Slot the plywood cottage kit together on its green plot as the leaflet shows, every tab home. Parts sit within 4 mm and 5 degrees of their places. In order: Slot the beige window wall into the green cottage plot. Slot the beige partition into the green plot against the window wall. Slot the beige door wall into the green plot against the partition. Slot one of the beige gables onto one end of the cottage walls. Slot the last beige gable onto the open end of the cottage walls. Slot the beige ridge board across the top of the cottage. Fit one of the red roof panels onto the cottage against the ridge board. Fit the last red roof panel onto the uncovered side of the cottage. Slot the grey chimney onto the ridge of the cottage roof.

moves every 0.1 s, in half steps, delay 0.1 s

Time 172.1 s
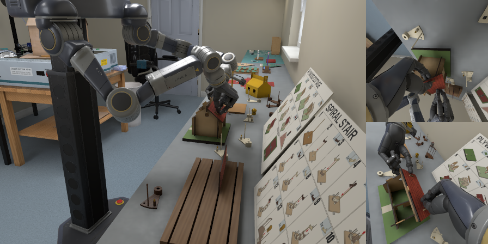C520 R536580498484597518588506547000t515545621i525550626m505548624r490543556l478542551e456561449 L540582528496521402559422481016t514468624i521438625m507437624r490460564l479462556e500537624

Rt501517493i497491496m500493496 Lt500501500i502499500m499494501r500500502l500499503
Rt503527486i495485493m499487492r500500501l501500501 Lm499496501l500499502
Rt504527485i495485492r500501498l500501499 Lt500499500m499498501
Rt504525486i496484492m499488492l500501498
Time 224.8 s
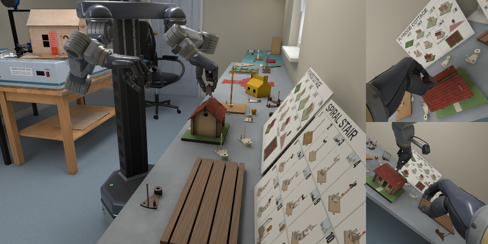C520 R467552475546589497589454493019t515530624i524563625m506564626r490540566l479539559e394561533 L527563511513599501404512526005t515468624i515440625m506456565r491459559l479462554e531526587

hold
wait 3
R502498504 L503498505
R503498505 L504498507
hold
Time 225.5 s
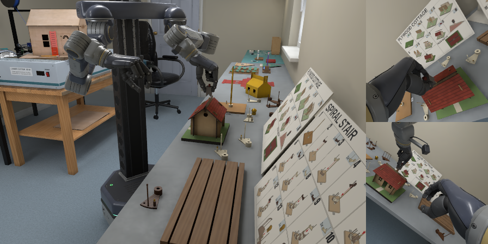C520 R468552475546589497589454493019t515530624i524563625m506564626r490540566l479539559e394561533 L527563511513599501404512526005t515468624i515440625m506456565r491459559l479462554e531526587

hold
hold
L501502502
L500504500
hold
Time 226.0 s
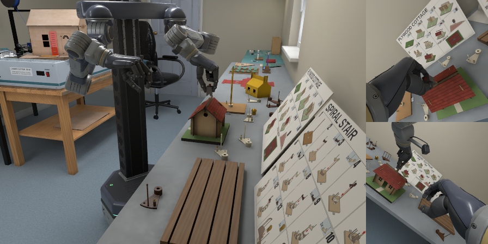C520 R468552475546589497589454493019t515530624i524563625m506564626r490540566l479539559e394561533 L527564511513599501404512526005t515468624i515440625m506456565r491459559l479462554e531527587

L499502503
L500506504
L502508504
L501510502
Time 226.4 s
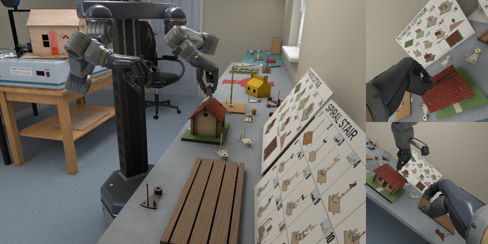C520 R468552475546589497589454493019t515530624i524563625m506564626r490540566l479539559e394561533 L527565511513599501404512526005t515468624i515440625m506456565r491459559l479462554e531527588

L499510503
L499510503
L502508504
L502508504
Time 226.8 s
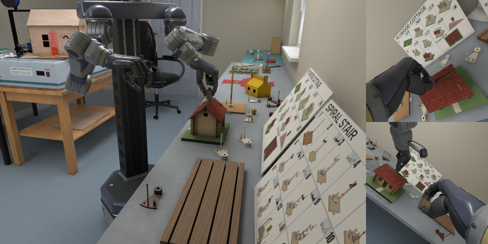C520 R468552475546589497589454493019t515530624i524563625m506564626r490540566l479539559e394561533 L527567511513599501404512526005t515468624i515440625m506456565r491459559l479462554e531529588

L500508504e500498500
hold
R500498504
hold
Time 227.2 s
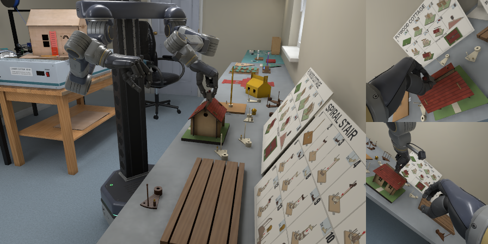C520 R468552475546589497589454493019t515530624i524563625m506564626r490540566l479539559e394561533 L527569511513599501404512526005t515468624i515440625m506456565r491459559l479462554e531528588

hold
L501504502
L501510502
L499512503
L500512504
